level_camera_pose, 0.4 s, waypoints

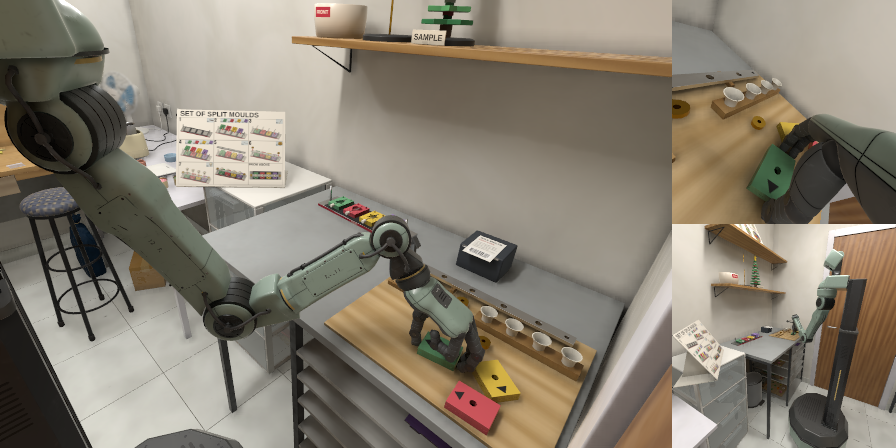R 228 564 520, 1 100 -1, 83 -2 -55, 79, tips 19 7 148, 31 105 150, 8 105 150, -13 48 80. Base. Camera 594, 2 48 88, 100 -3 0
R557641380501600499583498445079t500500500i500500500m500500500r500500500 B500500500

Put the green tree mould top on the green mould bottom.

R557641380501600499583498445067t500506500i500493500m500494500
